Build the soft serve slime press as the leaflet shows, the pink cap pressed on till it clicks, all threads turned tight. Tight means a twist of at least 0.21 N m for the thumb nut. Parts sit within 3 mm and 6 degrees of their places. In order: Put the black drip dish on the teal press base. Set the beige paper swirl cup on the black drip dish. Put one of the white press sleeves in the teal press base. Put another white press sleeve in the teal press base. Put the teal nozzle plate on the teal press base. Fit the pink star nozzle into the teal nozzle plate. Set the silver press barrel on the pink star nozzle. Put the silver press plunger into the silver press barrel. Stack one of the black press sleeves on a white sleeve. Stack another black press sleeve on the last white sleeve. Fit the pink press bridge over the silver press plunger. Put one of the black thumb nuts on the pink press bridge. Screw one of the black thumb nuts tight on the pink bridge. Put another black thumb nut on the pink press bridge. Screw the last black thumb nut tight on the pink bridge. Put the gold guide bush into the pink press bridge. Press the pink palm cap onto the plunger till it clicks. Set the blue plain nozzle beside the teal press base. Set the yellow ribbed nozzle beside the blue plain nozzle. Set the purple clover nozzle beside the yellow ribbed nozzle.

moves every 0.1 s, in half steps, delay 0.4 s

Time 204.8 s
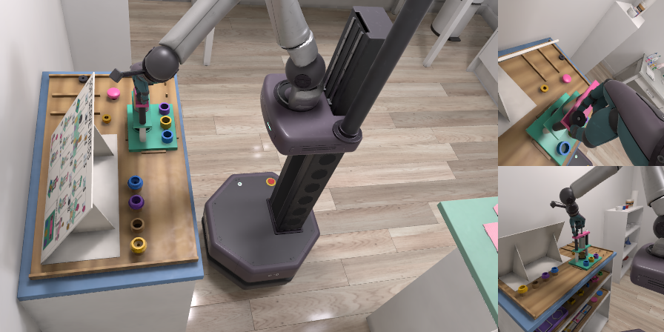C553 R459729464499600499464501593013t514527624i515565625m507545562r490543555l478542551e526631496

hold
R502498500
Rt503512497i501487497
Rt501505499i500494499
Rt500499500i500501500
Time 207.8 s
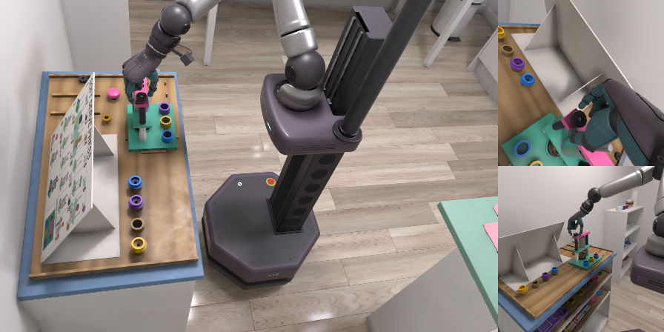C553 R459729463501600501426501433024t515520624i515574625m506544574r490540566l479539559e536649543

R504500499500364500500e398578434
R504498499500364500500
R504498499500372498500e407530403
R501498498501410498500
R501498498502454500500
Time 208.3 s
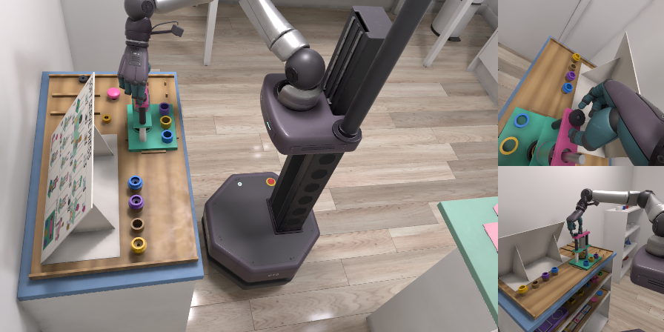C553 R459729464500600500511500401024t515520624i515574625m506544574r490540566l479539559e519684552

hold
hold
hold
Rt500504501i500495500
hold
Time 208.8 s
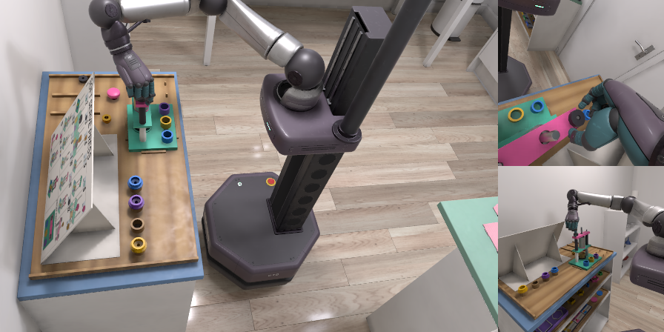C553 R459729463501600499573499432024t515520624i515574625m506544574r490540566l479539559e502691536

Rt500504500i500495500
Rt500506500i500495500
Rt500506500i500495500
Rt500500499i500494500
Rt500506498i500494498r500500499
Rt501517495i502484495m500500498r500500497l500501498
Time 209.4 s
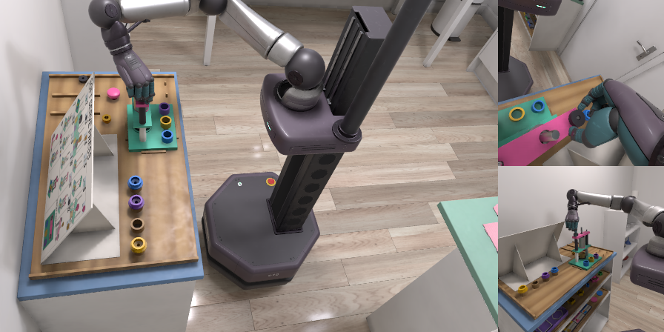C553 R459729463500600500574500432018t515524625i516570626m506544574r490540566l479539559e502691536

Rt503526492i504476491m500500497l501500497
Rt501517495i502485495r500500497l501500497
R502498500500508500500t501512497i501488497m500500497r500500497l501501497
R504498499500546500500t501512497m500500497l500500497
R502498500500590500500t502513497m500500497r500500497l500500498e560488570
R504500501500620502500t502516496i502486496m500500497r500500497l500500498
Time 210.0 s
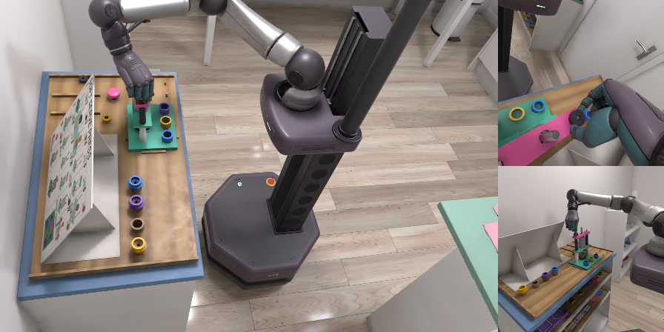C553 R459729463500600500573500432013t515527624i516566625m506544572r490541564l479539558e502691536

R502500500500632502500t502517495i502484495m500500497l500501498e596458584
R504500499500634500500t503520494i503482494m500500497r499501497
R502500500498634500500t504522493i503479492m500500497l500501498
R502500500499628502500t505525491i504477491e595364508
R504500499499620502500t506528490i504475490m500501498r500501499l500501499
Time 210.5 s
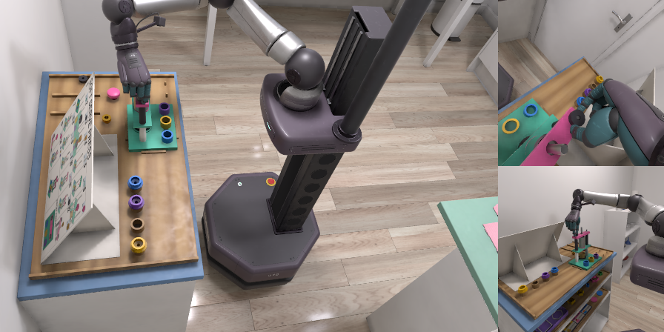C553 R459729463500600501538501407013t514527624i515565625m506544568r491540560l479539554e510689545

R503500497499612502500
R503500497500606502500r500501499e564308372
R503500497500602502500r500501499l500501500
R504500499500600502500
R502500500500602502500e529394329
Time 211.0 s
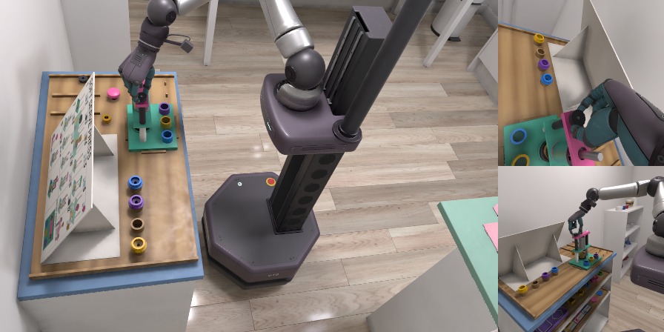C553 R459729463501600501442501418012t513528624i515565625m506544564r490541557l478541551e531664552

R502498500500608502500
R500498500501618504500e474474391
R500496500503628503500
R500496500503634503500t508527490e420522433
R500496500502636501500
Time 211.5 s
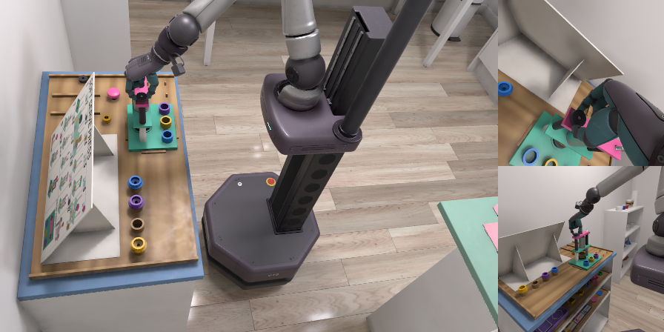C553 R459729463502600500401502484012t512528624i515565625m506545563r490543556l478542551e542629519

R500496500502636500500
R500496500502636500500e407552446
R500498500502634500500
R500498500504618499500
R502496500503576497500
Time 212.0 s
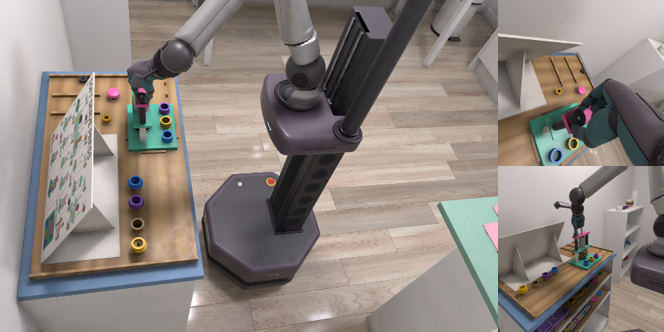C553 R459729463500600499430501572012t512528624i515565625m506545563r490543556l478542551e531628500

R502496500501534498500
Rt509527490
R500496500
hold
Rt504517495i503484495
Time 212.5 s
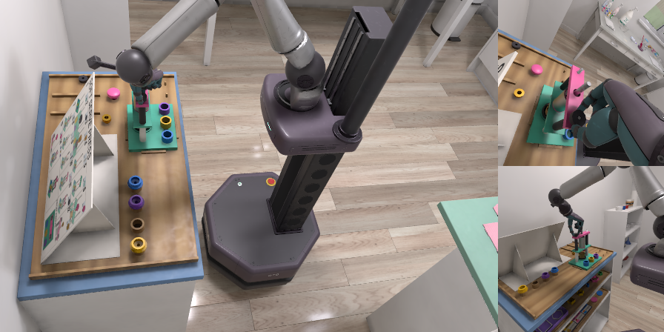C553 R459729463500600500515500599012t512528624i515565625m506545563r490543556l478542551e515638490

Rt500503499i500497499
Rt499498500i500502500
Rt500496500i500503500
Rt500492500i500506500m500499502r500499501l500499501
Rt501493500i500507500m500499505r500497503l500500503
Ri500504500m500498507r500498506l500499504
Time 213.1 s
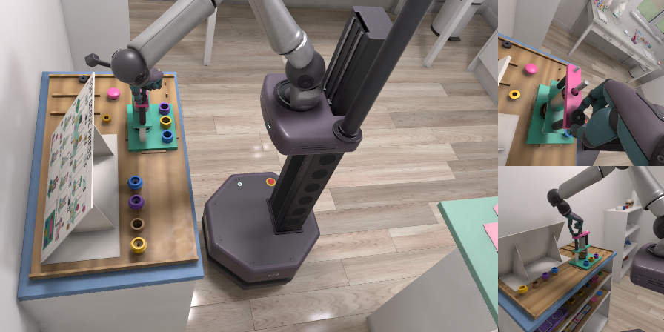C553 R459729463501600500519500598013t514528624i515566625m506545563r490543556l478542551e515639490

Rt501499500m500499507l501498506
R502500501500482500500m500500506r500500503e504498509
R502500501500440500500r500500502l500499502
R502498501500400500500m500501503r500500502l500500502e553462533
R502496501500376500500r500500502
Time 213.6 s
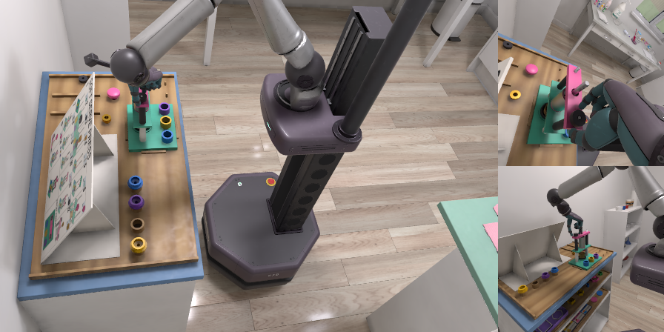C553 R459729463501600500519500598024t514520624i515574625m506544567r490540559l478542554e515639489

R502498501500368500500m500500501r500500502e582450550
R502500501500366500500r500500502
R504500501500366500500l501499501e590460559
R504500501500366500500
R504500501498370500500e569488572
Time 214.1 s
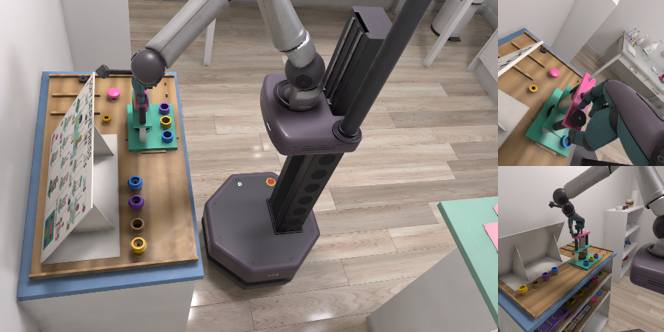C553 R459729463501600500469500595024t515520624i515574625m506544574r490540564l478540559e522633494

R504500501498378500500e541512593
R502500501498388500500e509546632
R500498502498396500500
R499496502496400501500e467630681
R499494502496400501500
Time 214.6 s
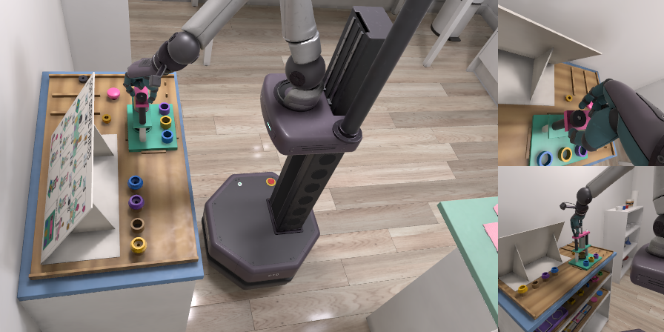C553 R459729463501600501403501522024t515520624i515574625m506543574r490540566l479539560e540625507

R499496504496396501500
R500496502498392500500e435696608
R502498501500384500500
R504500499500374500500
R504500499500368498500e401626474
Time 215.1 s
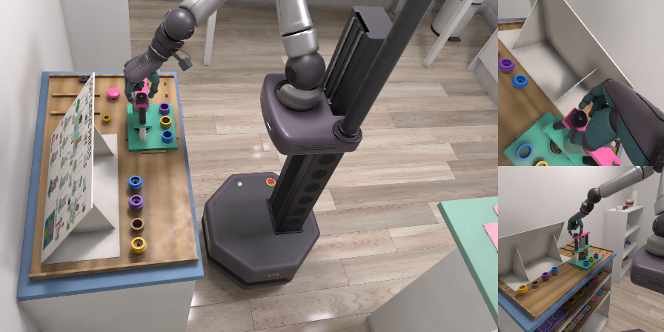C553 R460729463501600501417501444024t515520624i515574625m506543574r490540566l479539560e537645540

R503500497500364498500
R502500500500364498500e399562421
R502498500500364500500
R501498498500392500500
R503496497502438500500
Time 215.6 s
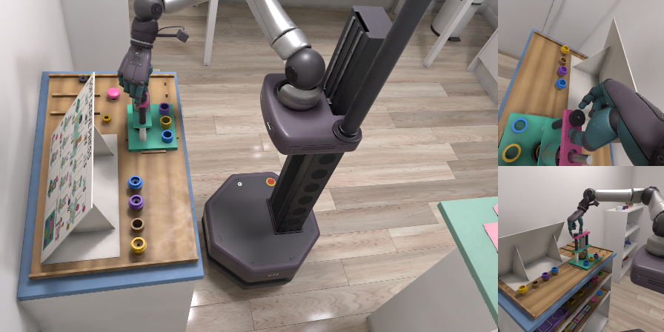C553 R459729463500600500492501400024t515520624i515574625m506543574r490540566l479539560e520682553

R504498499502476500500
hold
hold
hold
hold
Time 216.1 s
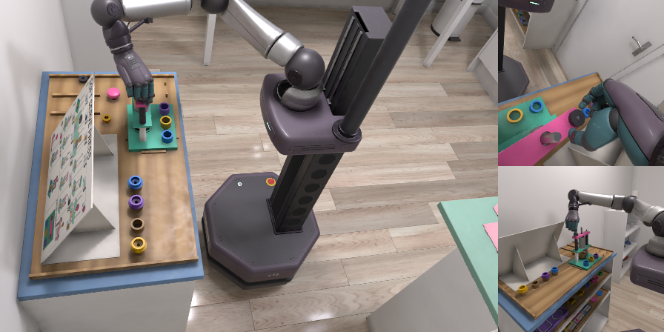C553 R459729463500600499572499430024t515520624i515574625m506543574r490540566l479539560e503691537

Rt500504500i500495500
hold
hold
Rt500503501i500495500
hold
Rt500503500i500495500
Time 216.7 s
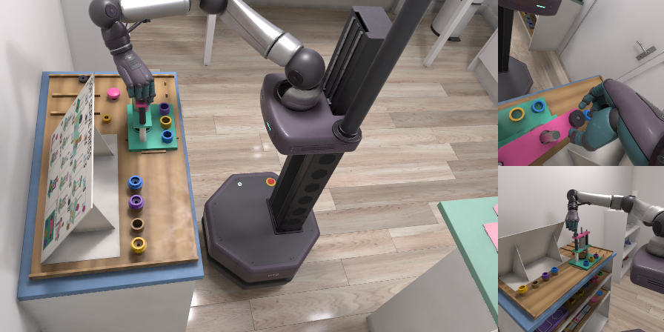C553 R460729463500600500573499432023t515521624i515573625m506543574r490540566l479539560e502690536

Rt500501500i500498500
Rt501512497i502488497m500500498r500500499l500501498
Rt502523493i503478492m500500497r500500497l500500497
Rt503528490i504473489m500500497l501500497
R502498500500506500500m500500497r500500497l501500497e498508500
R502498500500526500500t502524492i504477492m500500497r500500497
R502498501500548500500t502521494i504480494m500500497l500500498
R504498501500564500500t501512497i502488497m500500497r500500497l500500498
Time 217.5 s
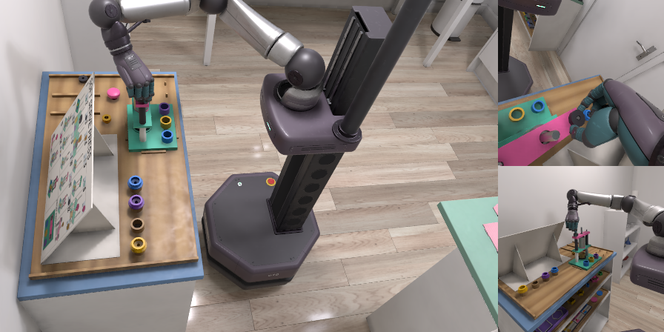C553 R459729463500600500573500432013t515527624i515566625m506544572r490540564l479539558e502690536

R502500500500570500500m500500497l500500498e547490552
R502500500500570502500t504512497m500500497r500501497l500501498
R502500500500570502500t504515496i501486496m500500497l500501498
R502500500500570500500i502485496m500500497e553474543
R502500500498570500500t503516496m500501498r499501499l500501498
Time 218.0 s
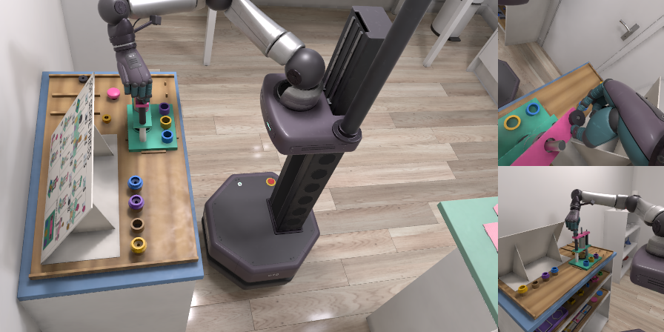C553 R460729463501600500550500414013t513527624i516566625m507544568r490540560l479539554e506690541

R502500500498570500500t504518495i503483495
R504500499500572502500t504520494i503481493m500501499r500501499l500501499e553446522
R504500499500572502500t504522493i503479492r500501499
R504500499500570500500t504525492i503477491
R502500500500570500500t506528490i504475490r500502499
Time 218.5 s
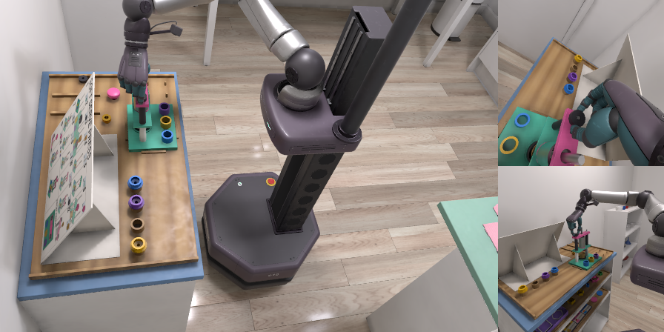C553 R459729463501600500498500400013t514527624i516565625m507544563r490541557l478541552e518685551

R502500500500570500500
R502500500500570502500e546382450
R504500499500570502500t507528490i502474490
R504500499500572500500
R504500499500572500500e538372384
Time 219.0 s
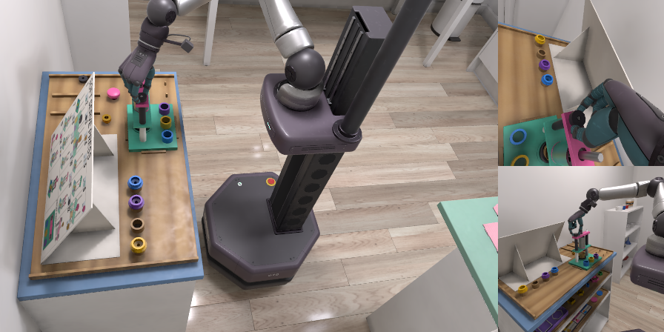C553 R459729463501600500446501416013t513527624i517564625m507545563r490543556l478542551e529669553

R502500500500572500500
R502500500500570502500
R502498500500570502500e520428378
R502498500500572502500
R502498500500572500500t508527490i504474490
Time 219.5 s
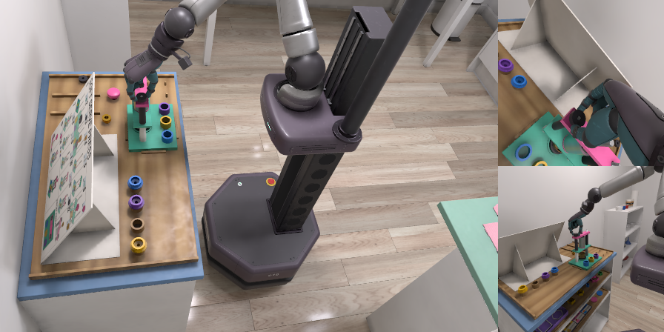C553 R459729463501600500410501456012t513528624i515565625m507545563r490543556l478542551e539641536

R502498500500572500500
R502498500500572500500e470498454
R501498498500572502500
R500498498500572502500
R500498498500572500500
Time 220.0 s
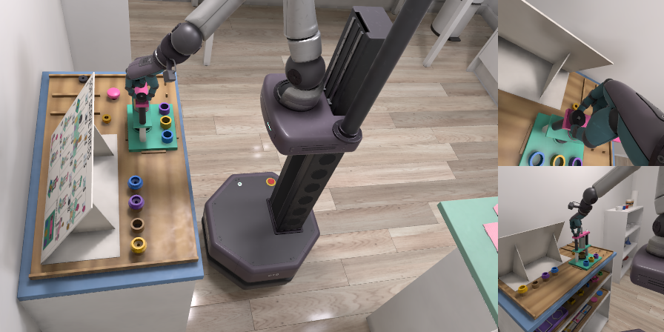C553 R459729463501600500400501508012t514528624i515565625m507545563r490543556l478542551e543626511

R500498498500570500500e446522472
R501498498502570500500
R501498498501572498500
R501498498500572498500
R502498500500572500500e448530473
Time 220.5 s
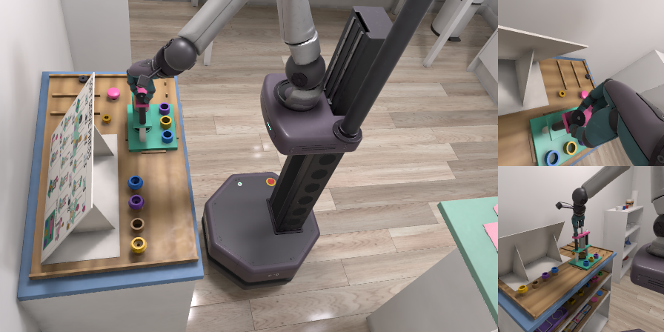C553 R459729463500600499419500559012t516527624i515564625m507545562r490543556l478542551e536626502

R502498500500572500500
R502498500500572498500
R502498500500572498500
R502498500500570498500e456534480
R502498500500566498500
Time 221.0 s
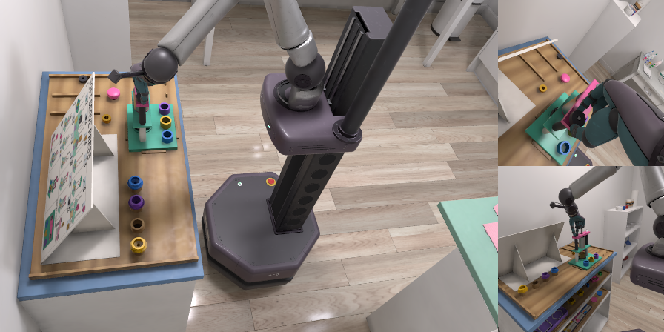C553 R459729463499600500462500592012t515528624i515565625m507545562r490543556l478542551e525631496

R502498500500544498500
R502498500500522498500
hold
hold
Rt509525491i503475490
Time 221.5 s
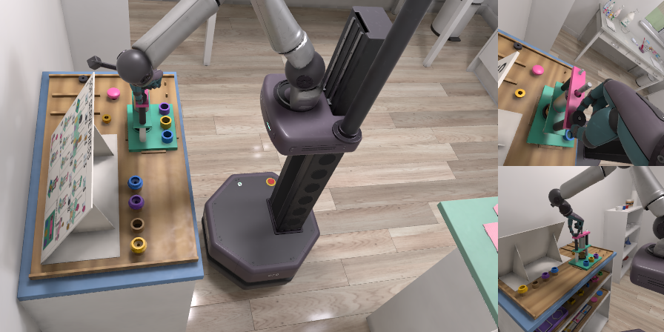C553 R459729464500600500513500599012t513528624i516565625m507545562r490543556l478542551e516638491

Rt504512497i501488496
R504496499t500499500i501500500
Rt500498500i501502500
Rt500496500i501504500
Rt501492500i500507500m500499503r500498502l500499501
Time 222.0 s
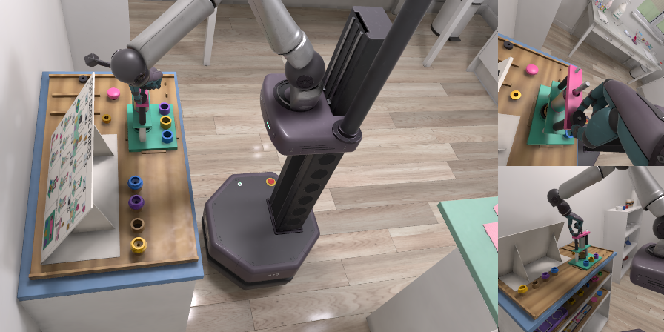C553 R459729464500600500518500598012t513528624i515565625m507545562r490543556l478542551e515639490

Rt502493500i500508500m500499506r500499504l500499503
Rt502496501i499504500r500498507l501497504
Rm500500506l501499506
R500500502500472500500m500500506l500500504
R500500502500428500500r500500502l500500503e534472521
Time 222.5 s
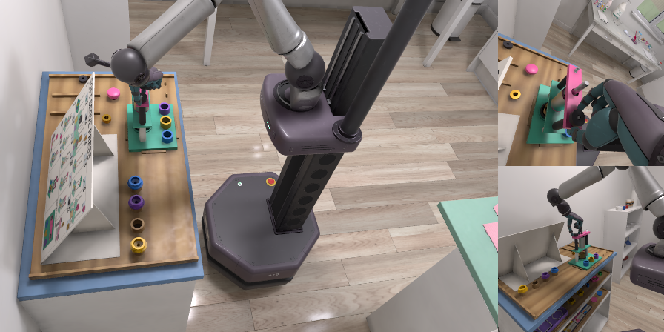C553 R459729463500600500518500598021t513522624i516571625m507544564r490542557l478541551e515639490

R502498501500390500500r500500502l500500502
R504498501500372500500m500500501e575450546
R504498501500366500500r500500502l500500501
R502500501500364500500r500499501e590458557
R502500501500364500500r500499501
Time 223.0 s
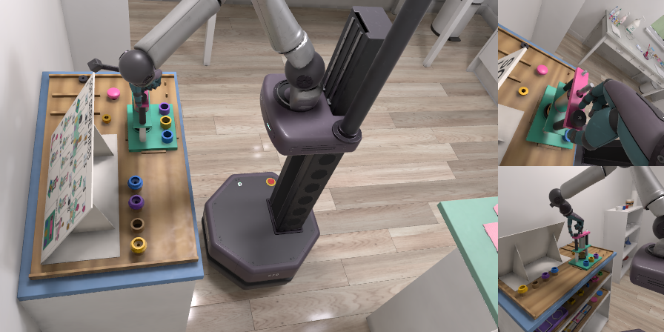C553 R459729463501600500493500600024t514520625i515574625m507544573r490541564l478539558e517637491

R504500501500366500500e579478565
R504498499499394502500
R502496501499440502500
hold
hold
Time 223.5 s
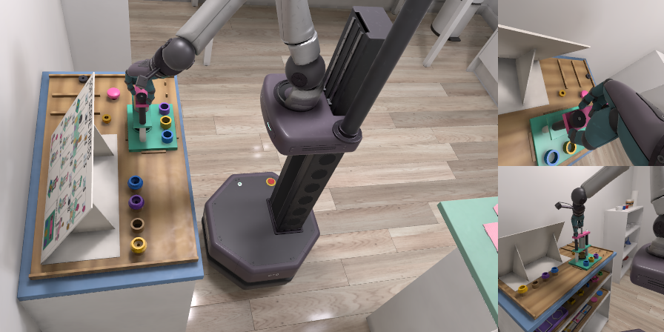C553 R459729463501600500411501545024t514520625i515574625m507544574r490540566l478539559e535627502

R502500500
Rt501502500i500499500
Rt501506500i500495500
hold
Rt500506500i500495500
Rt500505500i500495500
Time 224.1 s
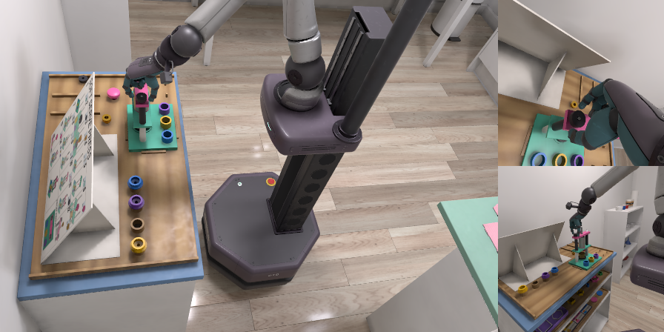C553 R459729463500600500401500510024t514520625i515574625m507544574r490540566l478539559e542625509

Rt500505500i500495500
Rt500500499i500495500
Rt500507498i500495499
Rt501518495i502485495m500500498r500501498l501500498
Rt502528490i504476490m500500497r500500497
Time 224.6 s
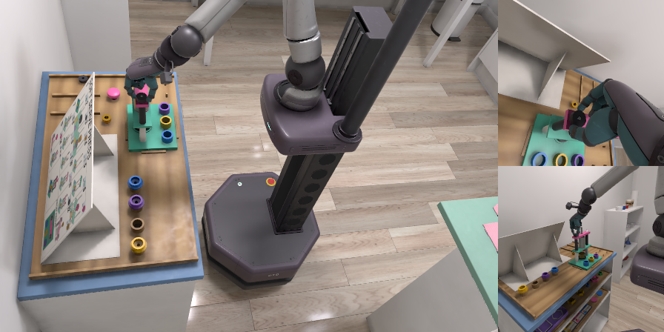C553 R459729463500600500401500510014t515526625i515567626m507544574r490540566l478539559e542625509

Rt503530489i505474489l501501497
R502498501500514500500m500500497r500500497
R500498500500536500500m500500497r500500497l500500498
R500498498500554502500i499474489m500500497l500500498
R499496496500564502500m500500497r500500497l500500498e465506467
R500496500500568502500
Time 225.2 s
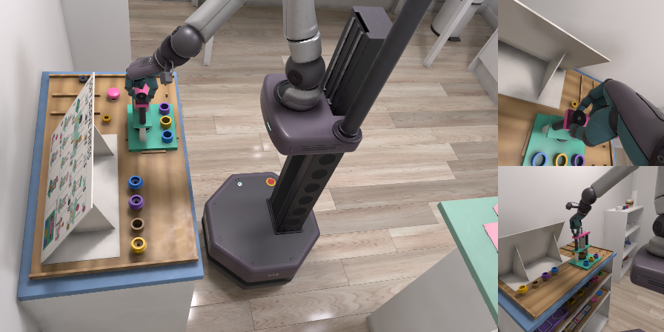C553 R459729463501600500401500511011t516528624i519565625m507544571r491540563l479540556e542625509

R503496503500568500500t509529489m500500497r500500497l500501498
R503496505500568500500
R503496505500568500500t512529489m500500497r499501498l500501498e450520473
R503496503500560500500
R503496503502544500500t513529489i503475490m500501498l500501499
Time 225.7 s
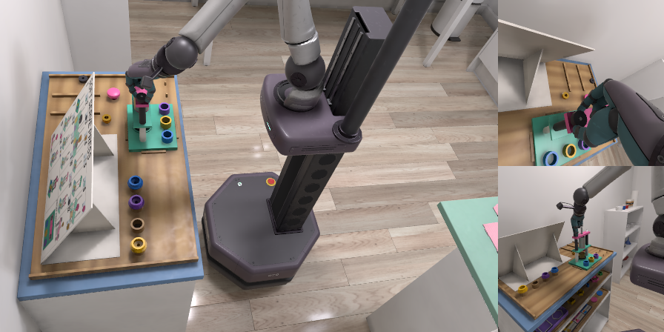C553 R459729463500600500414500551010t509529624i515564625m507544567r491540559l479540554e537626503

R505496503502532500500t514529489r500501499
R505496503500526500500
R504496501500524500500
R502498501500522500500t513530489r500502499
R502498501500496500500
